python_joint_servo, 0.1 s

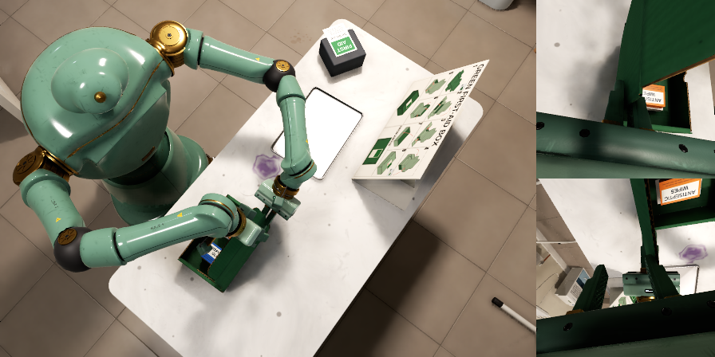R joints 137 15 -103 73 -91 88 -61, 635 -19 1029, 26 25 -93, -96 1 -26, 49. L joints 96 29 -73 80 134 -75 -27, 619 19 900, 0 -76 -65, -100 0 0, 6. Torso joints 164. Base. Camera 794 -154 2093, -19 23 -95, 79 62 -1
right.servo_j([2.397, 0.254, -1.799, 1.267, -1.593, 1.532, -1.058])
right.gripper.move(0.049)
left.servo_j([1.675, 0.515, -1.266, 1.400, 2.334, -1.300, -0.467])
left.gripper.move(0.006)
torso.move(0.164)
base.move(0.000, 0.000, 0.000)

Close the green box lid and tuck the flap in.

right.servo_j([2.398, 0.315, -1.795, 1.446, -1.648, 1.442, -0.904])
right.gripper.move(0.050)
left.servo_j([1.676, 0.513, -1.265, 1.392, 2.338, -1.296, -0.460])
left.gripper.move(0.000)
